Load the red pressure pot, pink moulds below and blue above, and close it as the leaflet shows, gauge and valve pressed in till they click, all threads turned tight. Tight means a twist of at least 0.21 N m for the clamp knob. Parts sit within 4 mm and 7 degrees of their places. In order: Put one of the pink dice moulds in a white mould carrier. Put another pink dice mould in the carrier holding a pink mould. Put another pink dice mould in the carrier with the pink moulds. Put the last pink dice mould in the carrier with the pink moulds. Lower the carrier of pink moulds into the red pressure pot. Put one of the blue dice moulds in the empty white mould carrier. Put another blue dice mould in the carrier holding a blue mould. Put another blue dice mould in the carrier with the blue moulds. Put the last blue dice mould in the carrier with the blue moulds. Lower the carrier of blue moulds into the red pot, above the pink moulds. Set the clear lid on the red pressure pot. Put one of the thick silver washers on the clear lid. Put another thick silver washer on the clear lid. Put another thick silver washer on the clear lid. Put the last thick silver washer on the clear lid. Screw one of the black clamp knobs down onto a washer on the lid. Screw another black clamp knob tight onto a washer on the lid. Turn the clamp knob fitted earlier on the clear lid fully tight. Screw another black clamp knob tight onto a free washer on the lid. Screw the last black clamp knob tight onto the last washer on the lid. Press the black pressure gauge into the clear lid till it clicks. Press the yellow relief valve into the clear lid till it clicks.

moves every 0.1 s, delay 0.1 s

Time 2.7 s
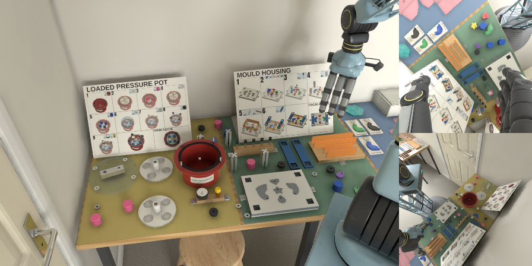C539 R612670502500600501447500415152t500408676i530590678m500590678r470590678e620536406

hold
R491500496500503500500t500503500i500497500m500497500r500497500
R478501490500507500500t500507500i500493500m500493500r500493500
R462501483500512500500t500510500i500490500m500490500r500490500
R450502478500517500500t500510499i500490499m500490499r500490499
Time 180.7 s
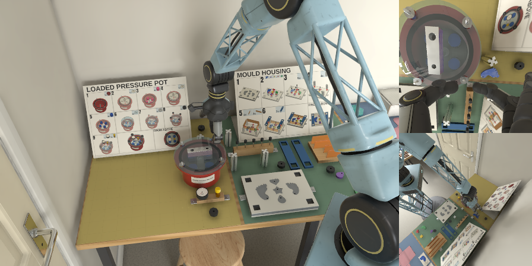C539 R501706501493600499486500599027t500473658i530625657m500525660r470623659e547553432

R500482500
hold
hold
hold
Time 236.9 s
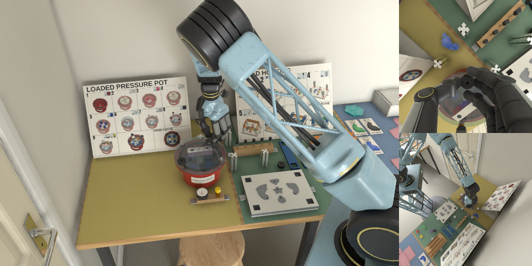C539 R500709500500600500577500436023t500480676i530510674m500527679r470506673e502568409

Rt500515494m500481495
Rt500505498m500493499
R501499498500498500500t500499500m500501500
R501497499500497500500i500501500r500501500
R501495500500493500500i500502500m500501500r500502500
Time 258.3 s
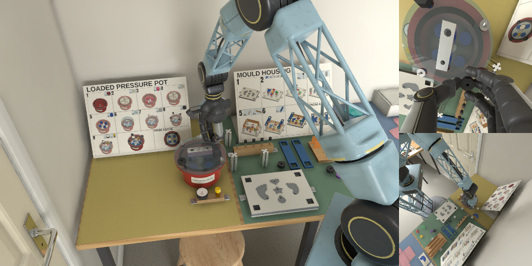C539 R501709499499600500475500597023t500480675i530507674m500527679r470509674e531556425

R497499501500552499500
R498499501500552500500
R498499502500552500500m500478493
R499499502500551500500
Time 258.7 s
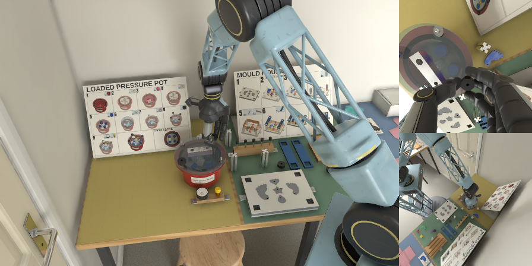C539 R500710499500600500548500587023t500480675i530507674m500527679r470509674e521559420

R499499502500550500500
R499499502500550500500e476512486
R500499502500550500500
R500499502500550500500
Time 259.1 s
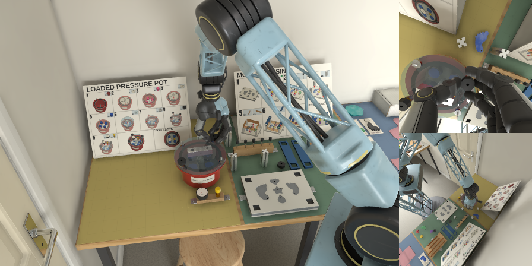C539 R500710500500600500595500532023t500481675i530507674m500527679r470509674e511563415

R501498501500549500500
R501498501500549500500
R501499501500548500500
R501498500500542500500
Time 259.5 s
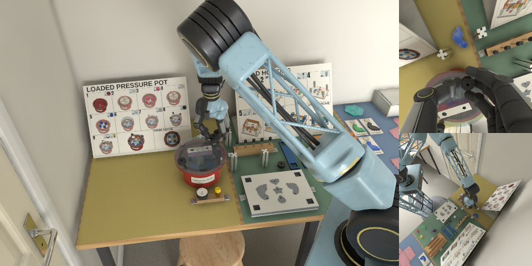C539 R500710501500600500593500462023t500481675i530507674m500527679r470509674e502569410

R501498499500525500500
hold
hold
Rt500518493m500479494
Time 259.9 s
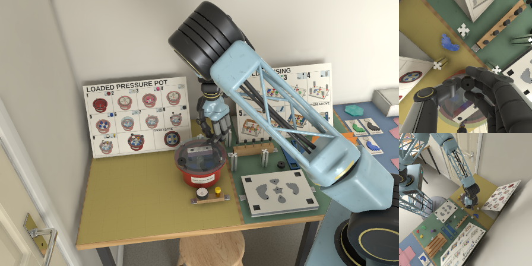C539 R500710501500600500576500435023t500481675i530507674m500527679r470509674e498572408

R500498499500498500500t500508497m500490498
R500496499500497500500t500499500m500499500
R500493498500493500500i500501500m500501500r500501500
R500488498500477501500
R500485498500460501500t500500499i500502500m500500499r500502500
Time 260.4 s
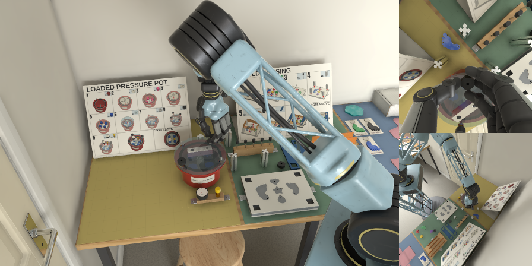C539 R500708501500600500582499442027t500478675i530508674m500529680r470509674e500569408

R501488499500452500500t500499499i500503500m500501499r500503500
R500495499500451500500t500494500i500509501m500505499r500509501
R500500499500451500500t500490501i500517503m500507500r500516503e518489510
R501500499500450500500t500490501i500517503r500516503
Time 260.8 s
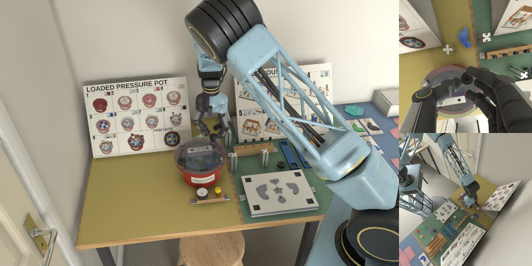C539 R500704500500600500600500498029t500477675i530511674m500530679r470513674e507563410

R501500498499450500500i500513503m500501500r500512503
R500499499499450500500i500507501m500499499
R501500500500450501500i500504501m500497499r500503501
R501500499500449501500
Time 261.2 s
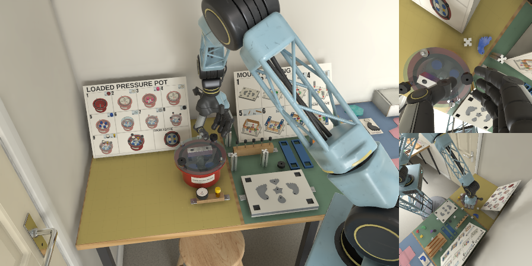C539 R500704500501600500576500565042t500468676i530528678m500534679r470529678e515559414

R502500499500449500500m500497500r500501500
R501499500499450500500
R501500500499450500500r500501500
R502500500499449500500
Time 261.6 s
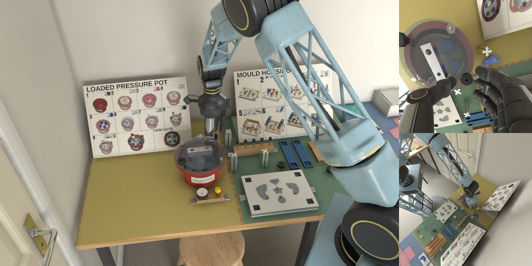C539 R500704500500600500512500599040t500468676i530530678m500531678r470530678e525556419

R501500500500448501500
R501499500500448501500
R502500501499448500500
R501500501499447500500
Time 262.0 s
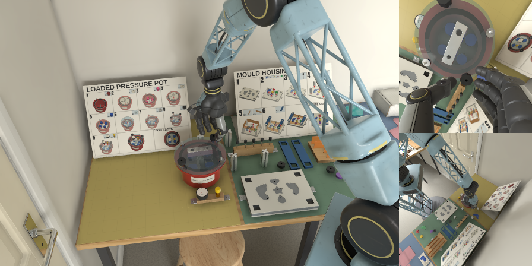C539 R501704500500600500441500581039t500468676i530530678m500531678r470530678e534554424

R501500501500447500500
R501500501500448501500
R500500501499448501500
R500500502499447500500
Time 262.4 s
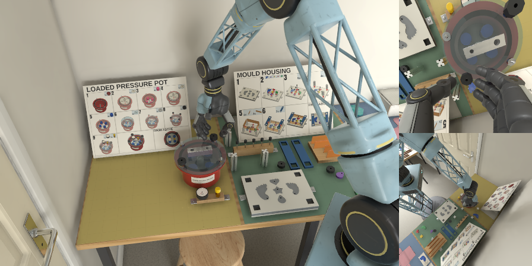C539 R501704500500600500400500507039t500468676i530530678m500531678r470530678e546553431

R500500502500447500500
R499500501500447500500
R499500500499448500500
R499500501499449501500
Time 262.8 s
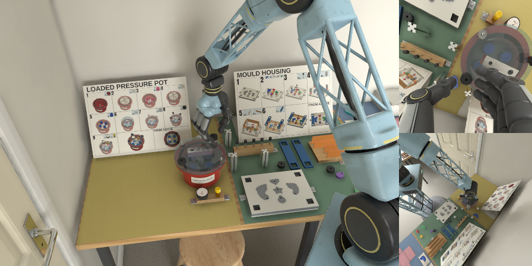C539 R501704501500600500418500443039t500468676i530530678m500531678r470530678e552554436

R499501500500449501500e518505511
R499506500500449501500
R499513500500449500500
R500512501500461500500
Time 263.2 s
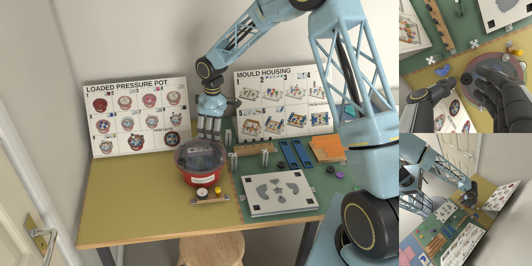C539 R500706501500600500488500401039t500468676i530530678m500531678r470530678e562559443

R500506500500481500500
hold
hold
Ri500499500
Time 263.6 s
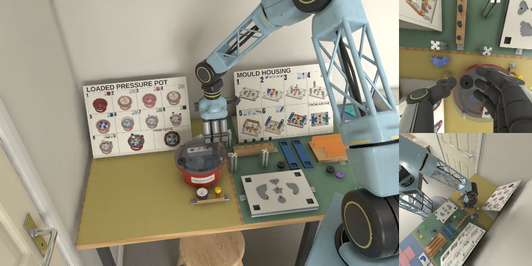C539 R500708501500600500514500401039t500468676i530530678m500531678r470530678e564560445

R500502500500497500500t500503500i500496500m500496500r500497500
R499504500500495500500t500507500i500492500m500493500r500493500
Rt500510500i500490500m500490500r500490500
R500501500500502500500t500511500i500494500m500489500r500489500
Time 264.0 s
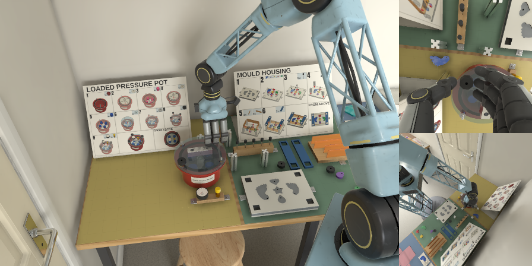C539 R500709501500600500518500402032t500471676i530525678m500527678r470526678e564561445

R500500500500504500500t500504500i500495500m500501500r500495500
R500501501500506500500t500499500i500496500r500495500
R501501501500522500500t500508497i500496498m500492497r500498499
R501500499500540500500t500517494i500492497m500486497r500493498
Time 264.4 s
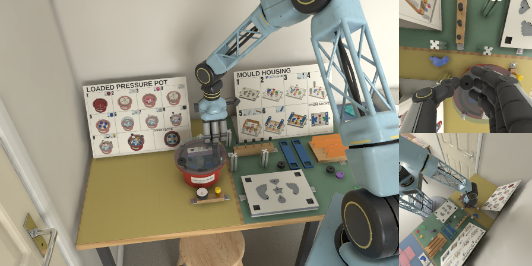C539 R500709501500600500510500401028t500476676i530518678m500527679r470518678e562560445

R500499499501550500500t500523490i500490496m500482495r500491496
R501499499501552500500
R500499498500553500500t500522490i500494498m500481494r500494497
R500499498500553500500t500521491r500497499
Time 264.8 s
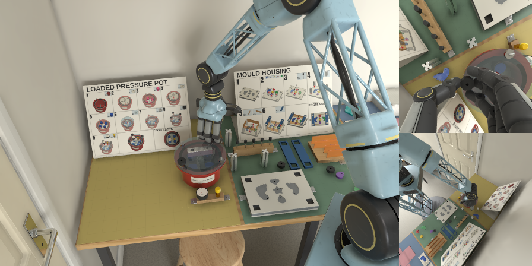C539 R501710501500600500442500418023t500480675i530509674m500527679r470510674e554558440

R499499497500554499500m500480494
R499499497501554499500
R498499497501554499500
R498499498500554499500
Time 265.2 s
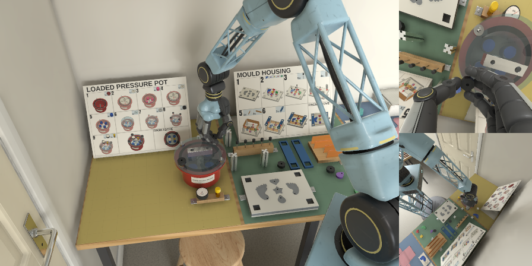C539 R502710501500600500402500483023t500480675i530507674m500527679r470508674e545556434

R497499498500554500500
R497499498501554499500
R497499498501554499500
R496499499500554499500
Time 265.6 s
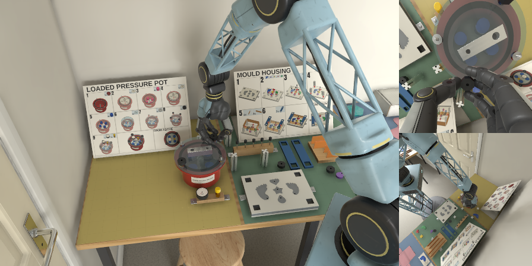C539 R502710500500600500418500557023t500480675i530507674m500527679r470507674e535556428

R496499500500553500500
R497499500500552500500
R497499500500537500500
R498499501500517499500
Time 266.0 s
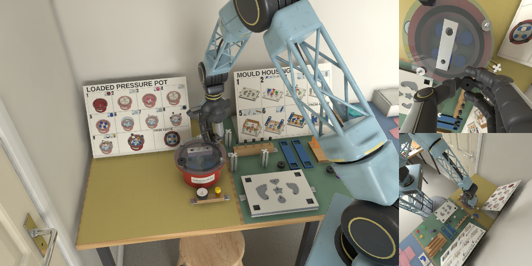C539 R501710499499600500479500598023t500480675i530507674m500527679r470507674e527557423

hold
hold
R498499501500510500500e492502496
R498499500500522500500t500523489i500498499m500477492r500498499
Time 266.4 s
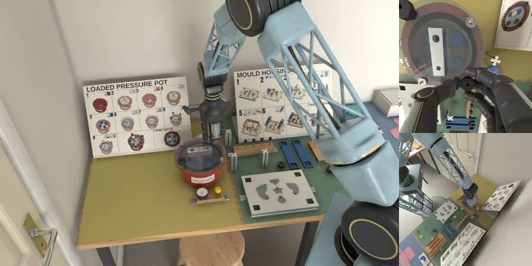C539 R501710499500600500488500599023t500480675i530507674m500527679r470507674e525558422

R497499500500527500500t500524489
R498499500500528500500t500524489i500497499m500476492r500497499
R498498501500528500500m500475492
R497499501500528500500
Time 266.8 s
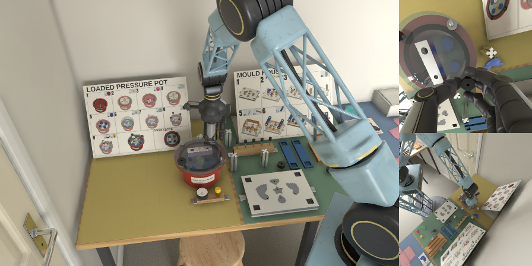C539 R500710499500600500522500597023t500481675i530505673m500528679r470506673e521559420

R497499501499528500500
R498498501499528500500t500523489m500473491
R498498501500528500500
R498498501500528501500
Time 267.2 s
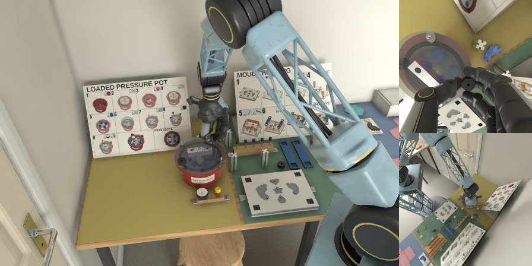C539 R500710499501600500559500581023t500482675i530504673m500529679r470504672e515561417

R497498501500528501500
R498498501500528500500
R498498501500528500500
R498498502500528501500
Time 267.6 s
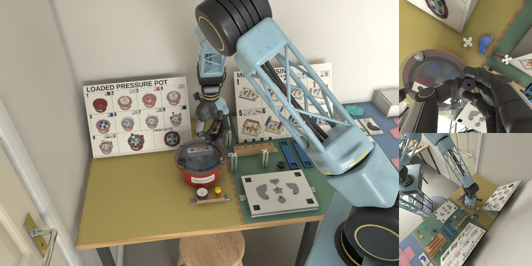C539 R499710499500600500586499550023t500483675i530504673m500529679r470504672e510563414

R499498502500528501500t500521490i500499500m500470490r500499500
R499498502500526500500
R499498501500516500500
R500499500500506501500
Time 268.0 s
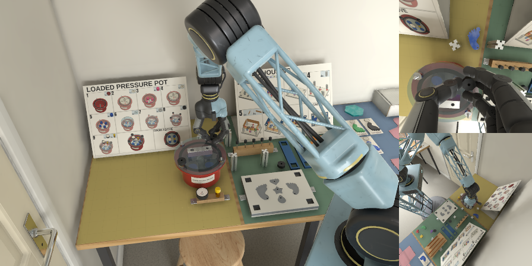C539 R499710500501600500600499510023t500483674i530503673m500530680r470504672e505567411

R500499500
hold
hold
hold
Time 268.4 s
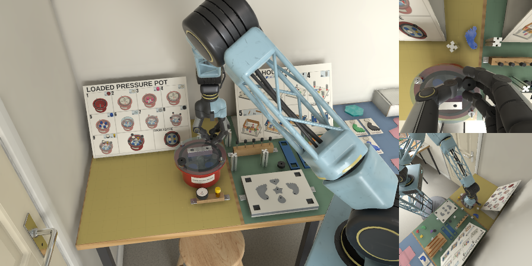C539 R499710500501600500600499508023t500483675i530503673m500530680r470504672e505567411

R500499501499509501500
R500499501500518501500
R500499501500523500500e489507494
R500498501500523500500m500468489
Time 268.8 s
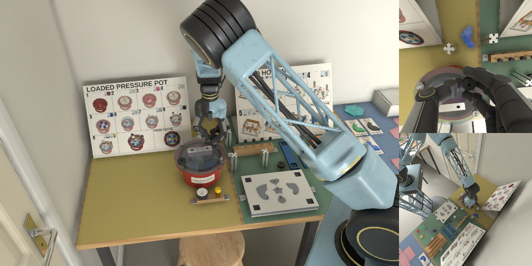C539 R499710500500600500600500492023t500483675i530503673m500530680r470504672e504568411

R500499501500523501500
R500498501500521501500
R500498500500514501500
hold
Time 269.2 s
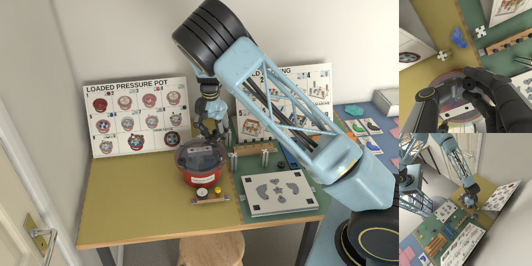C539 R499710501501600500593499462023t500483675i530503673m500530680r470504672e499571409

hold
R500499500500506500500
R500499500500512500500
R500498500500516501500
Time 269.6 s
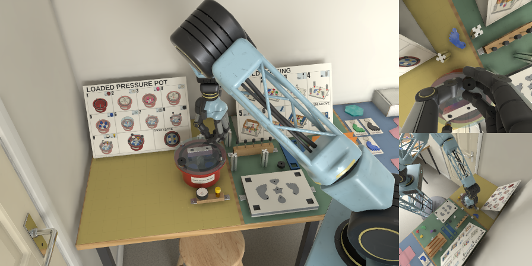C539 R499710501501600500589499455023t500483675i530503673m500530680r470504672e498572408

R500498500500515501500
R500499500500510501500
hold
hold
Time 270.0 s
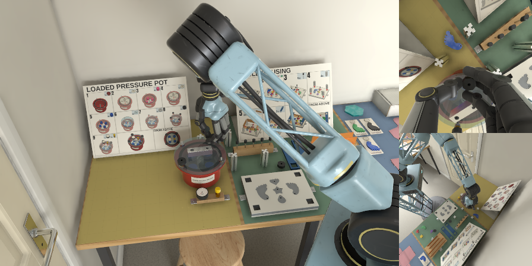C539 R499710501500600499583499443023t500483675i530503673m500530680r470504672e497573408

Rt500516493m500475492
Rt500505498m500491498
Rt500499500m500500501
Ri500501500m500501500r500501500
Ri500502500r500502500
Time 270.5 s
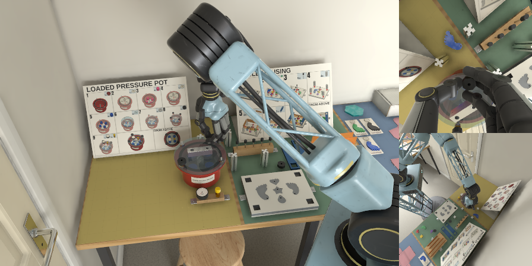C539 R499710501500600499582500443027t500482675i530503673m500532681r470504672e497573408

R500499500t500499499m500500499
Rt500497499i500504500m500502499r500504500
Rt500492500i500512503m500504499r500512503
Rt500488501i500520504m500506498r500519504
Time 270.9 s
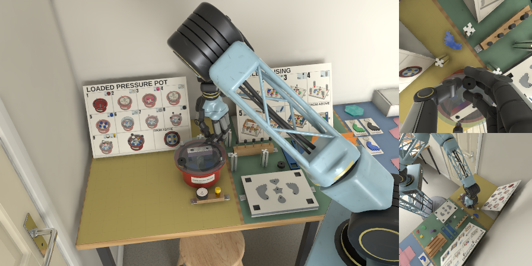C539 R499709501500600499582500443030t500480675i530505672m500534680r470506672e497573408

Ri500520504m500504498r500519504
Rt500493501i500515503m500500499r500514503
Rm500497500r500508502
Ri500504501r500504501
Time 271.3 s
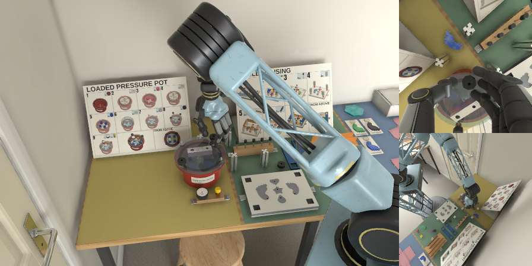C539 R499709501500600499582500443045t500469676i530527677m500538678r470527677e497573408

Rm500497500
R500497500m500497500
R500485500m500496500r500501500
R499474498500497500500
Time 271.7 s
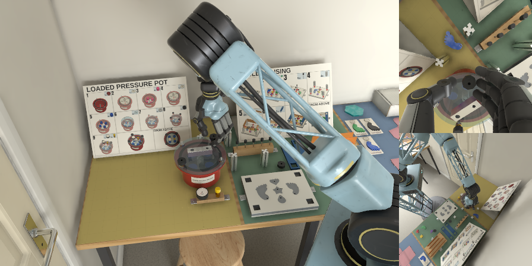C539 R499708501500600499582500442042t500468676i530529678m500534678r470529678e497572408

R495474492500482500500i500501500m500497500e508483487
R490482487500467500500m500497500
R487491484500459500500m500498500
R486496483500457500500
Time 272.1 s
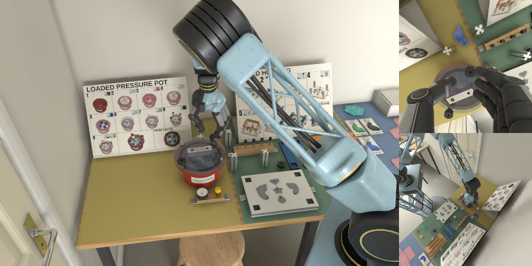C539 R496699498500600500596500471039t500468676i530530678m500531678r470530678e501566403

R486498483500456500500
R485499483500456500500
R486498483500456500500
R487498483500456500500
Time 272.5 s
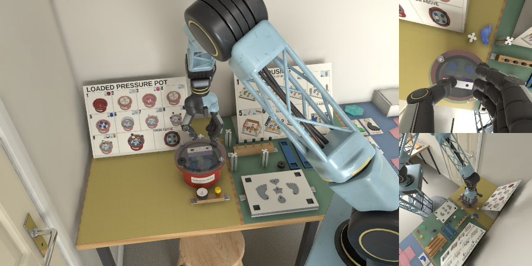C539 R489698490500600500591500542038t500468676i530530678m500530678r470530678e508557401

R486498483499456500500
R486498483499457500500
R486499483500457500500
R486498483500456500500
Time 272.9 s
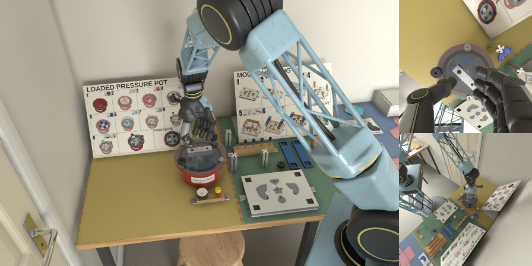C539 R484698484500600500555500584038t500468676i530530678m500530678r470530678e513554401

R487498483499456500500
R487498483499457500500
R486499483499457501500
R486499483499457501500
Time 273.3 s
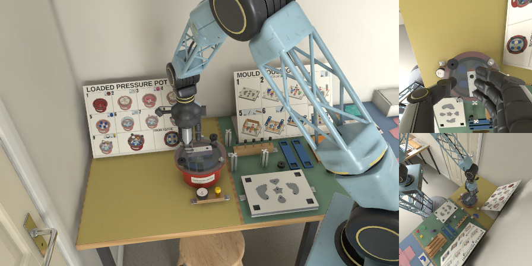C539 R478697476500600500494500600038t500468676i530530678m500530678r470530678e518550401

R487498484500458500500
R488498485500462500500
R490499488499470500500
R494499492499479500500
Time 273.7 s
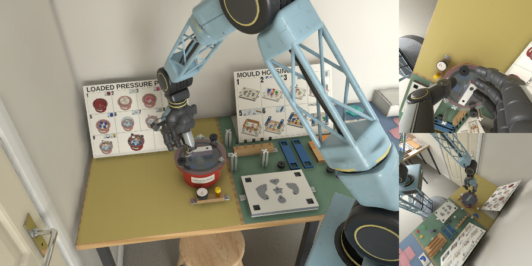C539 R473696470500600500440500580038t500468676i530530678m500530678r470530678e522547403

R497500496500489500500
hold
R500500500
hold
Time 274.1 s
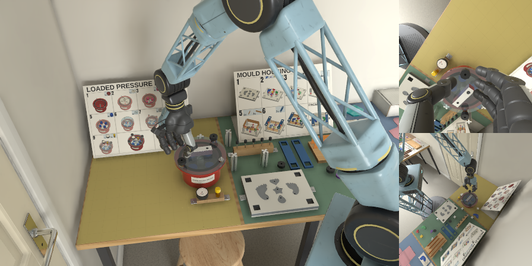C539 R471696468500600500429500570038t500468676i530530678m500530678r470530678e523547403

hold
hold
R501506499500511500500e493503497
R501513498500521500500e487507496
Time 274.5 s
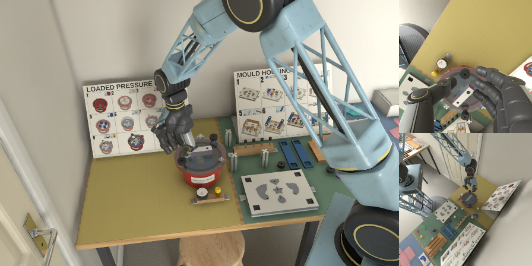C539 R472697468500600500433500575038t500468676i530530678m500530678r470530678e522547403

R501519497500527500500e484509496
R501520498500526500500e484510498
R501519499500517500500e487510501
R500517500500507500500e491509504
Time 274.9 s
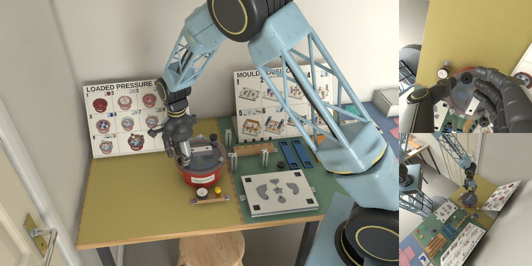C539 R472705467500600500462501592038t500468676i530530678m500530678r470530678e516552402

R501511500e495505503
Rr500504502
Rr500506502
R500502501r500507503
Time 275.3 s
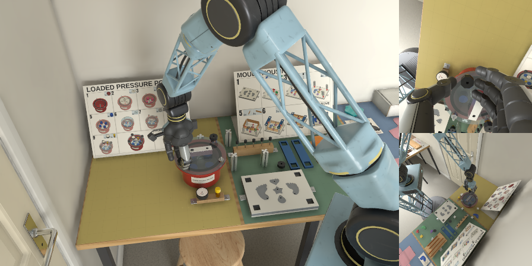C539 R472708467500600500463500593038t500468676i530530678m500530678r470526676e515553403

Rt500502500i500499500m500498500r500503502
R500504502499495501500t500505500i500495500m500494500r500499502
R501506502499492501500t500508500i500492500m500491500r500495501
R501505502499495500500t500511500i500489500m500499500r500498501
R501504501499501500500t500505500i500490500r500499501
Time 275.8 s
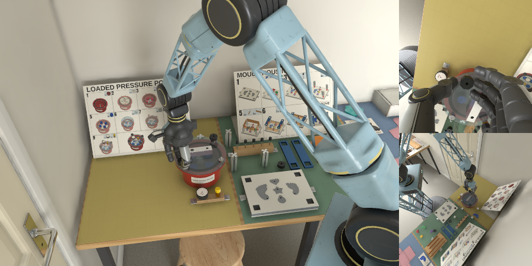C539 R472708467500600500457500590029t500474676i530525678m500526679r470519676e515553404

R501503501499503500500t500505500i500495500m500502499r500499501
R501502501500503500500t500501500i500501500m500498500r500502502
R501501501500503500500t500509497i500498499m500494499r500500501
R501501501500504501500t500518493i500493497m500489497r500496498
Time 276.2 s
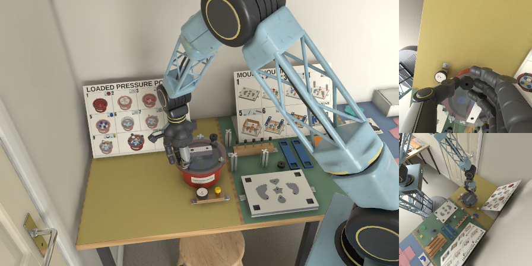C539 R472709467500600500460500592027t500477676i530518678m500528678r470516677e514553403

R501501502499503501500t500524489i500489495m500486495r500491496
Rt500522490i500491497m500485496
Ri500494498m500484495
Rm500483495r500498500
